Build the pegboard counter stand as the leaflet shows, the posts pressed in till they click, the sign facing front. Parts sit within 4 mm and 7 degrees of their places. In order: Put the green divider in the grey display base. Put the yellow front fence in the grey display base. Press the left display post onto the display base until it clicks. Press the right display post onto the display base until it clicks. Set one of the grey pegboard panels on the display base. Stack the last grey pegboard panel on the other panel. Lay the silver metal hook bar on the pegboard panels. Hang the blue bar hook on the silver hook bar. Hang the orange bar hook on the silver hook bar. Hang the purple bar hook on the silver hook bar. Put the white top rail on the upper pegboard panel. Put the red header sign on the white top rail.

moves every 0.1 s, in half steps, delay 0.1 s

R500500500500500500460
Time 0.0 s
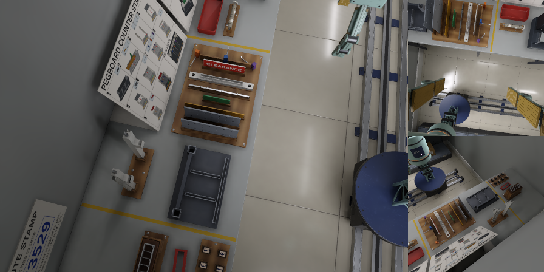C571 R607704407500600500523500597176e683545355

R490504498500500500460
R478510493500500500460
R457522487
R439532482500500500460
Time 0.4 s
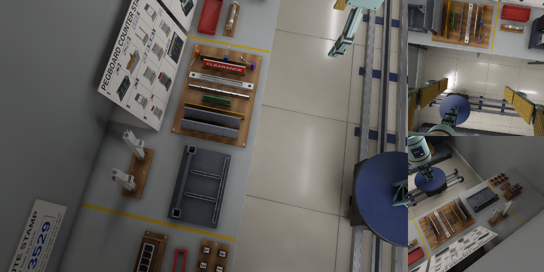C571 R602706405500600500523500597149e679547356

R422542478500500500460
R414546475501500502460
R410546473500500503460
R408546471500500503460
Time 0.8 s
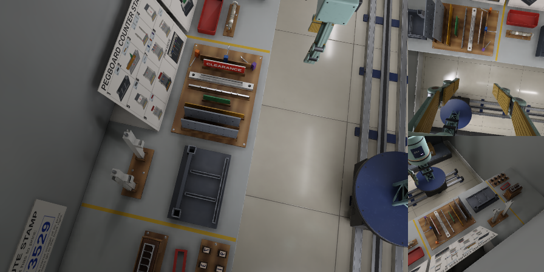C571 R581717399502600500523500597084e664557357

R410546473501500504460
R410548473501500504460
R410546473500498506460
R408548474500500506468
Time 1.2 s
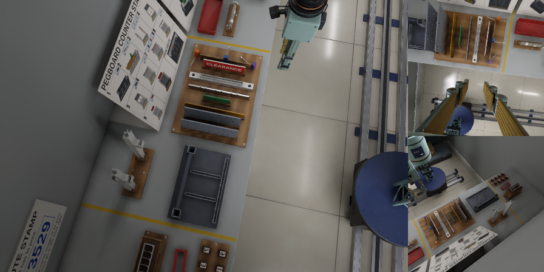C571 R562727393502600500523500597027e648569356

R410546473
R407548473501500504500
R407548473
R408548474
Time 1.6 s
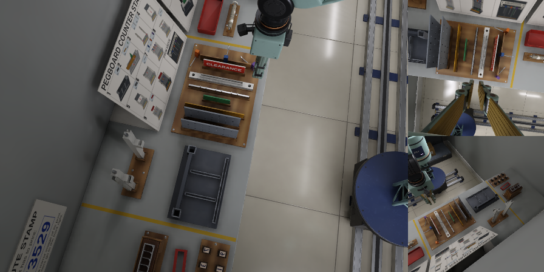C571 R544736388503600500523500597016e633584354

R408546474
R410546473
R414544475
R421542477
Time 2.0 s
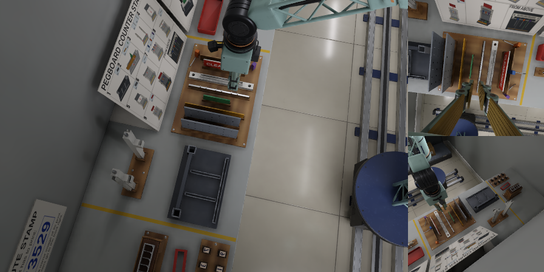C571 R523747382503600500523499597016e620601351

R437534483
R455522489
R476510494
R492504499
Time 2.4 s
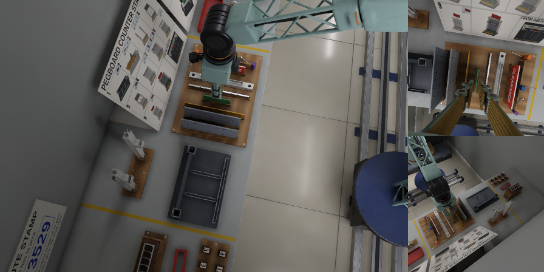C571 R514751379502600500523499597016e614612350

hold
hold
R500500500
R501512502
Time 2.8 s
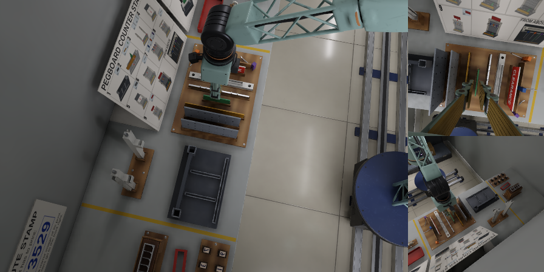C571 R514751379500600500523500597016e614611350

R503524503
R504534505
R505538503500498503500
R504540502
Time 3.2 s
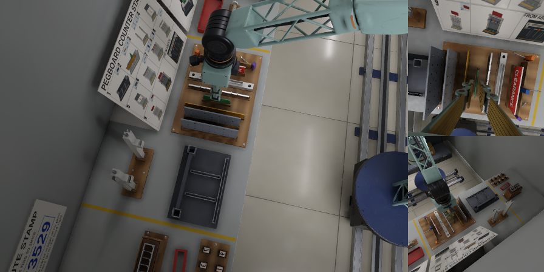C571 R515758380500600500523500597016e613613351

R501540502
R500534500
R500526500
R500512500500500500500
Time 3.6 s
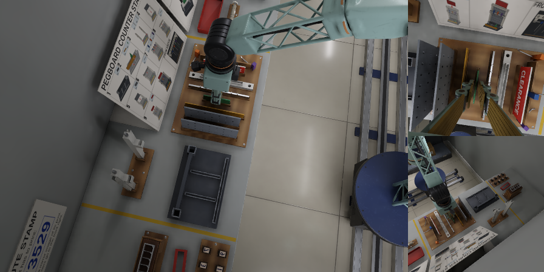C571 R516765380499600500522500597016e611617352

hold
hold
R500498500500500500484
R500500500
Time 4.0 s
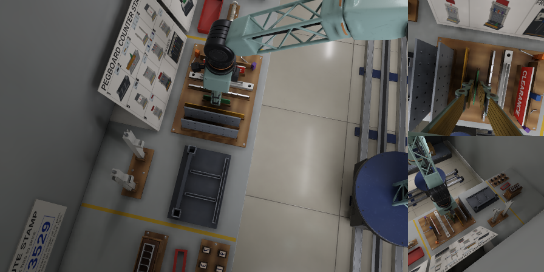C571 R515766380500600500522500597014e611617352

hold
hold
hold
hold
R500486500
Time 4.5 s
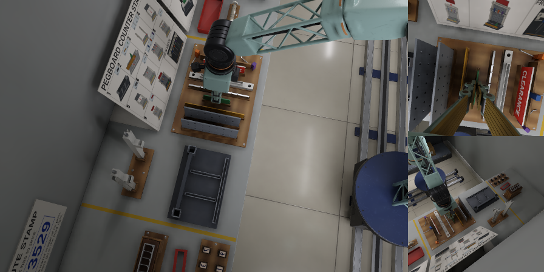C571 R516765380500600500522500597003e611617352

R500470500
R500456497
R498452491
R496446474
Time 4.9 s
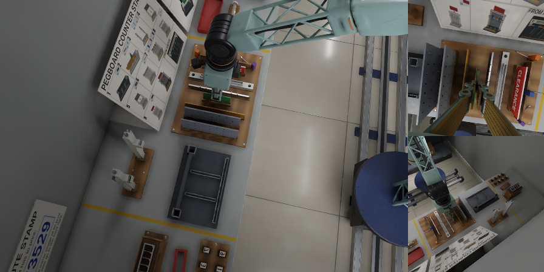C571 R515757379499600500522500597003e613612351

R493436456
R491428441
R489426433
R487438421
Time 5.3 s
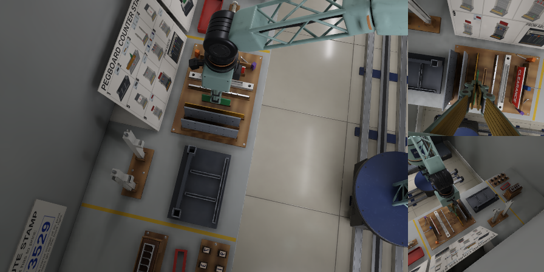C571 R513742368499600500522500597003e616603342

R486454411
R485480404
R484500400
R481520400
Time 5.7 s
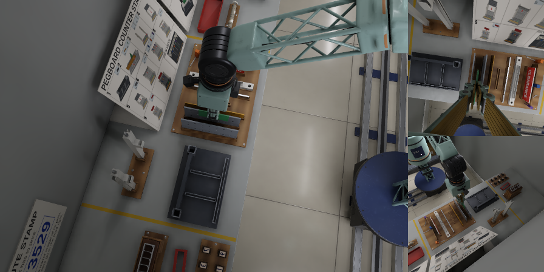C571 R510736347500600501522500597003e616600330

R482530401
R484538403
R483540405
R484540413
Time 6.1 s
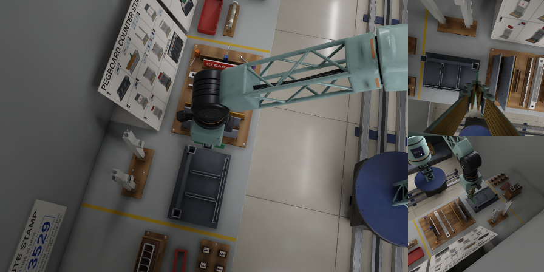C571 R506744326500600501522499597003e611606318

R488540420
R491540439
R494540457
R496540477497500503500
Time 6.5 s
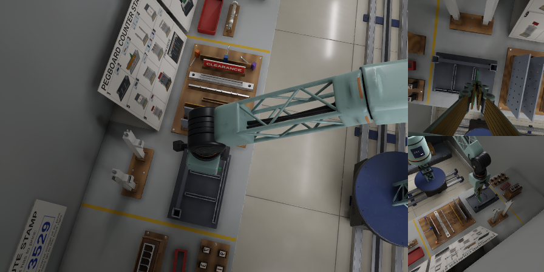C571 R504754311500600501522499597003e608612310

R499532493
R501516502
hold
hold
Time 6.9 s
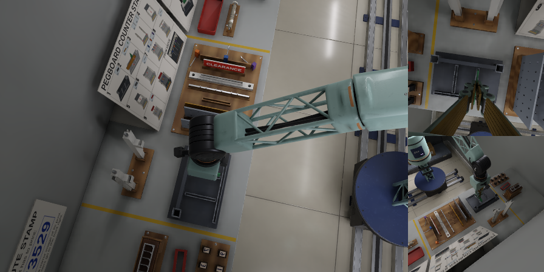C571 R504757311499600500522501597003e607613310

hold
R500502500
R500504500
R498508501
R498510501
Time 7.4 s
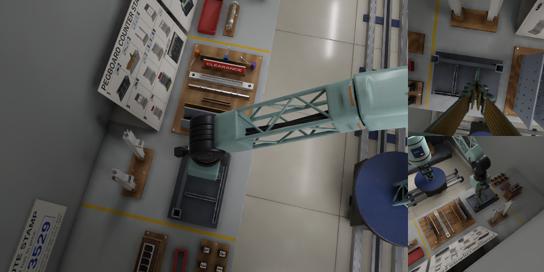C571 R504758311499600500522501597003e607614310

R500512500
R500512500
R500510500
R500510500
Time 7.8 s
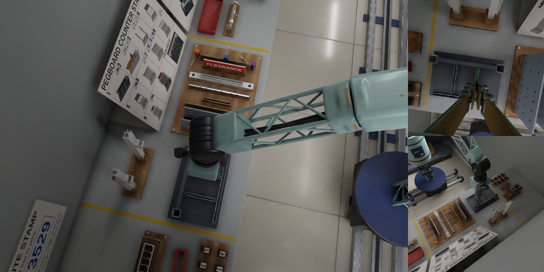C571 R504760311499600500522500597003e606615310

R500510500
R500512500
R500510500
R498510501
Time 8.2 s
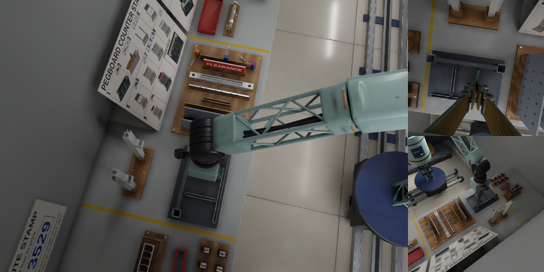C571 R504763311499600500522500597003e605617310

R500508500500500500510
R500506500500500500508
hold
hold
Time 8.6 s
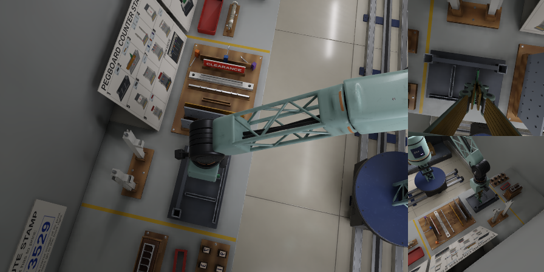C571 R504764311499600500522500597009e605617310

hold
hold
R500484500
R500468500
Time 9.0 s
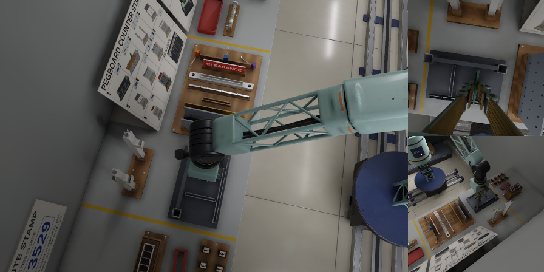C571 R504762311499600500522500597014e605617310

R501454502
R500452506
R504456523
R507464547
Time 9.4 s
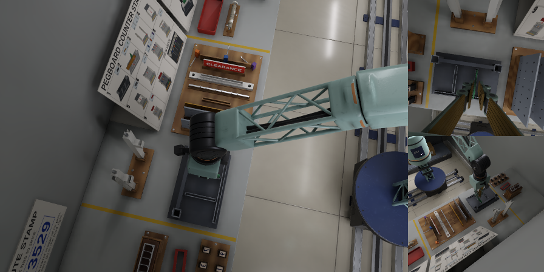C571 R504753313499600500522500598014e608611311

R511464573
R513462587
R515460596
R515464599
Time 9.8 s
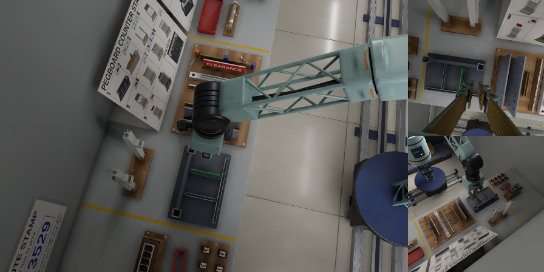C571 R507744334499600499522501598014e612605322

R516474600
R516484603
R516494606
R516504603503500497500
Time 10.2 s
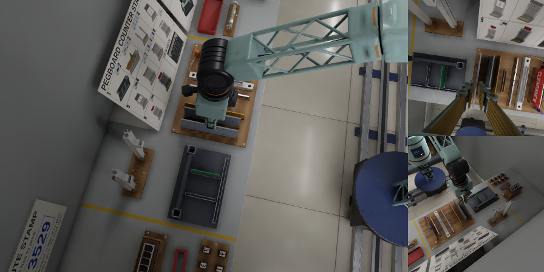C571 R511741357499600499522501598014e615603335

R514522586
R509536564
R506554543
R503564524
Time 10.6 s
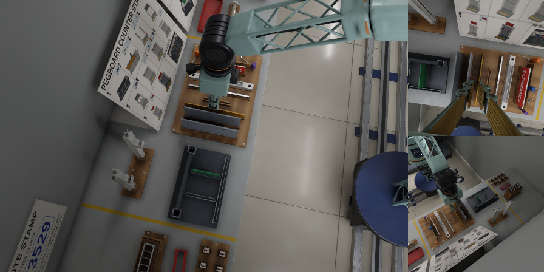C571 R513750369500600499522501598014e614608344

R501556510
R501538502
R502516499
hold
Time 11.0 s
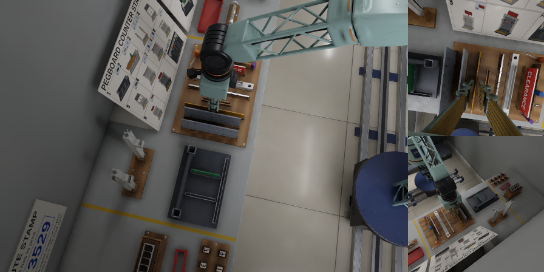C571 R513757370500600500522500598014e612613345

R500500500
hold
R500502500
R500510500
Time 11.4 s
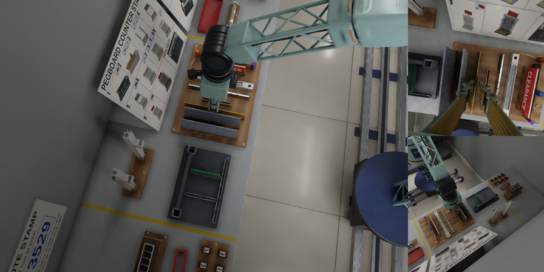C571 R513758370500600500522500598014e612613345

R500520500500502500500
R499530498
R499534498
R500530500
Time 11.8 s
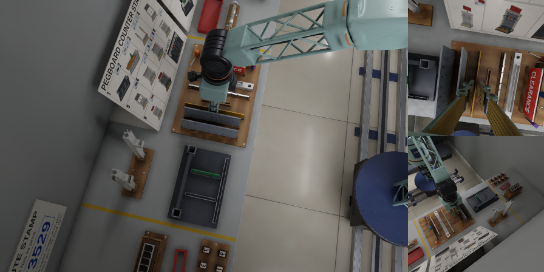C571 R513764370501600500523500597014e610616345

R500522500
R500510500
R500504500
hold
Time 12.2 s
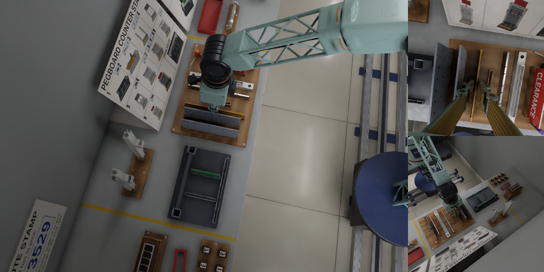C571 R513766370500600500523500597014e609618345

R500498500500500500486
hold
hold
hold
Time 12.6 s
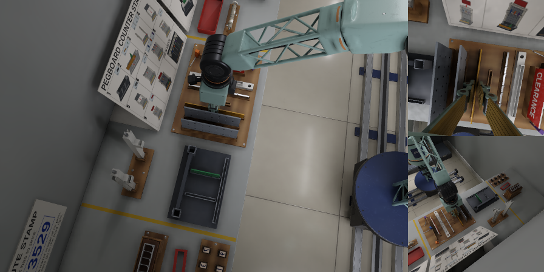C571 R513766370500600500523500597004e609618345

hold
hold
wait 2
R500486500
R500468500
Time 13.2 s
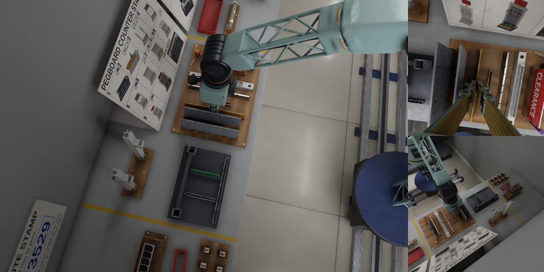C571 R513765370500600500523500597003e610617345

R500450500
R500438500500498500500
R501422492499494498500
R501410480499490498500
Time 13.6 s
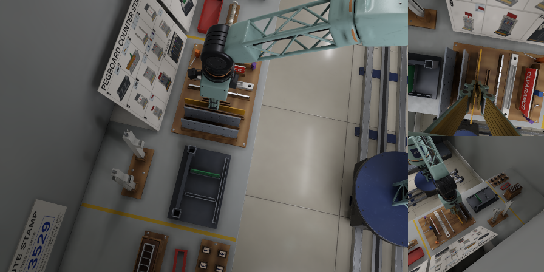C571 R513752369499600500521500598003e613609344

R503418468500482497500
R503436458500472497500
R502460448500468497500
R502476442499466498500
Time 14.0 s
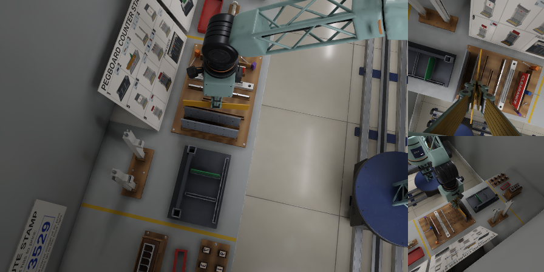C571 R514737361500600500502500600003e617600338

R502492442499464498500
R504498441499464498500
R504498441500464500500
R504500441500464500500
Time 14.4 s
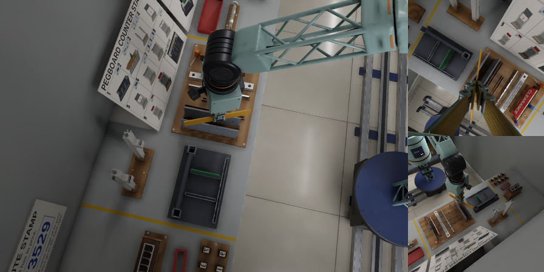C571 R514736348500600501475499597003e618597330

R502500442499464498500
R502502442499464498500
R502500442499464498500
R504498444498464501500
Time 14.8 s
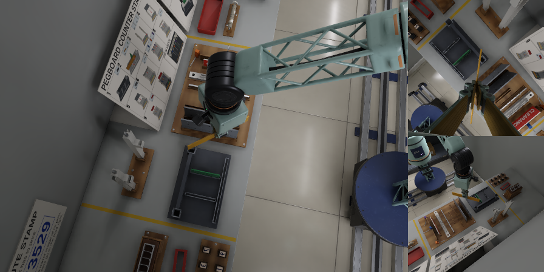C571 R515736335500600501449499586003e618595323

R504500441498464501500
R505500442499464498500
R502506442499464498500
R502510442499466498500
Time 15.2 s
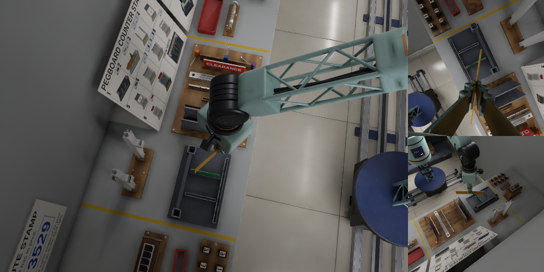C571 R516737320500600501425500566003e618594316

R504516441498466501500
R504522441498464501500
R504530444500464500500
R504536444499464498500
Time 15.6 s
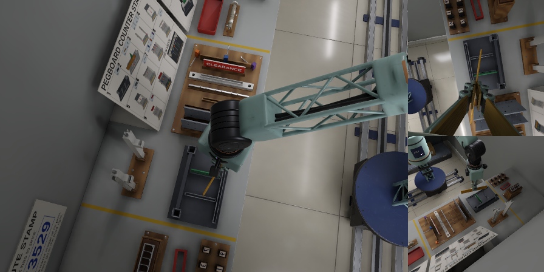C571 R517742309500600501411500546003e617595309

R503540446498468501500
R503544452498472501500
R501550465498478501500
R500556479498486501500
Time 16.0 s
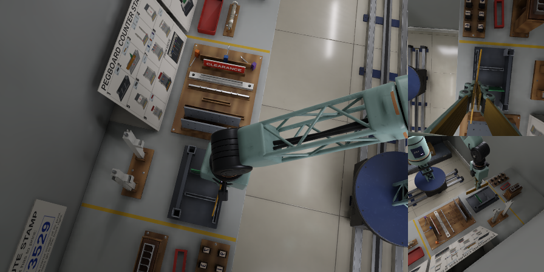C571 R517753298500600501403500524003e614600303

R501550489
R502536496498498501500
R500516500
R501506502
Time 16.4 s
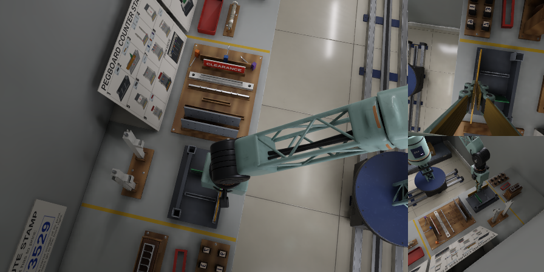C571 R517760298500600500403500523003e612604302

hold
hold
hold
R499504498
R499508498
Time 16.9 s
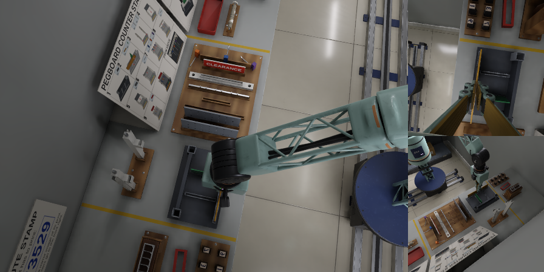C571 R517760298500600500403500523003e612604302

R500510500500500497500
R500510500
R500510500500500500500
R500508500
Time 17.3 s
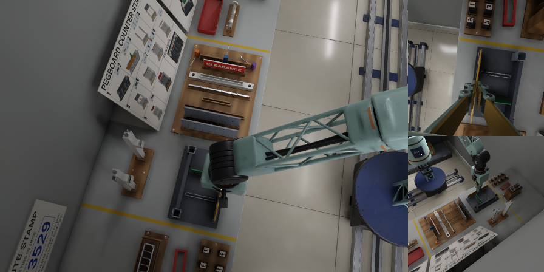C571 R517763298501600500403501523003e610607302

R500506500
R500510500
R500510500
R500508500500500500510
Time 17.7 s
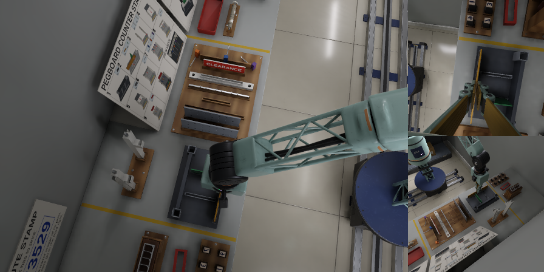C571 R517764298501600500403501523003e610607302

R500504500500500500508
hold
hold
hold
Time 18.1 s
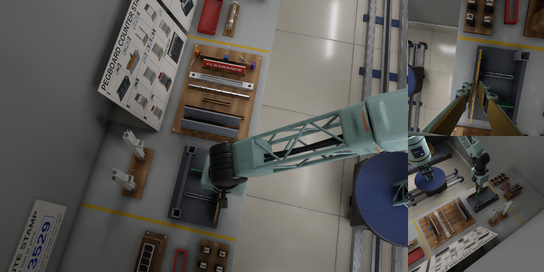C571 R517765298501600500403501523014e610608302

hold
R500498500
R500486500e500486500
R500470500e500470500
R500456500e502458499
R500450500e503454500
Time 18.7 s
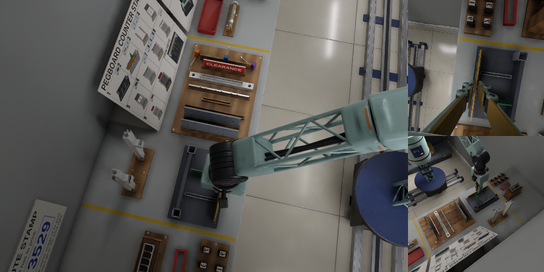C571 R517760298501600500403500523014e610602302

R500452500e503454500
R500456500e500458500
R500462500e499462498
R500464500e499462498
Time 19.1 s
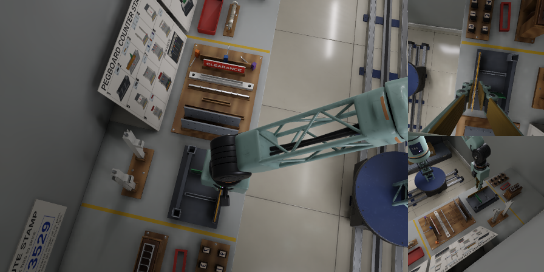C571 R517750298501600500403500523014e610592302

R500458500e500458500
R500456500e500456500
R500456500e500458500
R500464500e499462498
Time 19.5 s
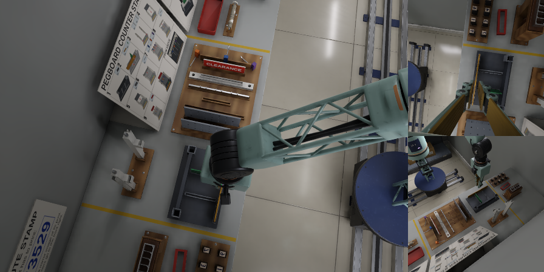C571 R517741298501600500403500523014e610583302

R500474500e496470498
Re496484498
hold
hold
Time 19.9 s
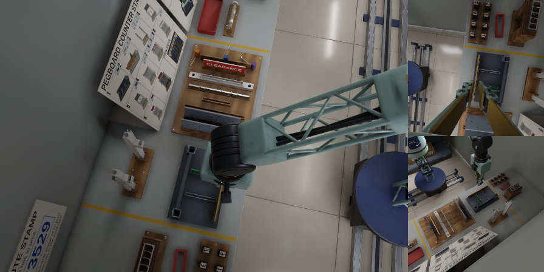C571 R517736298501600500403501523014e610579302

hold
hold
R493496504498506501531
R484490506496512501500
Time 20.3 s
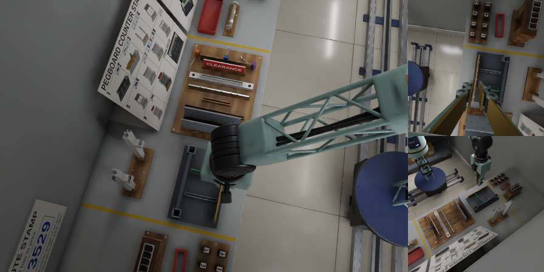C571 R517736298501600500403500523014e610579302

R474484512493520501500
R462480517491526502500
R456478523490532504500
R455476524490534506500
